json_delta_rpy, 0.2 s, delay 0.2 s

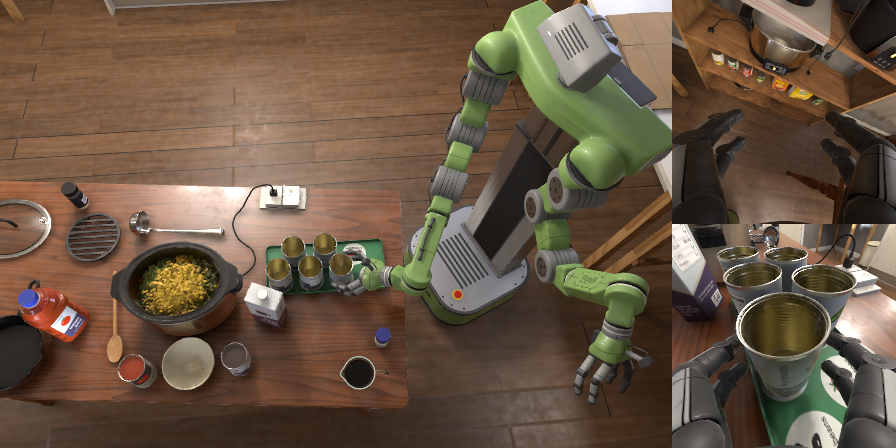R 640 -3 63, 59 -63 -50, -73 -68 0, 91, tips 18 -53 147, 18 54 146, -18 53 147, -18 -53 147. L 282 626 303, 38 60 -70, 92 -17 35, 91, tips 18 54 146, 18 -53 147, -18 -54 147, -18 54 146. Base. Camera 933 491 1551, -21 -39 -90, -89 46 1

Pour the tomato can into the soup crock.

{"right": {"position": {"x": -20.4, "y": 18.3, "z": 39.8}, "rotation": {"roll": 0.3, "pitch": 0.5, "yaw": -0.3}, "grip": 0.73}, "left": {"position": {"x": -0.3, "y": 0.0, "z": 0.1}}}
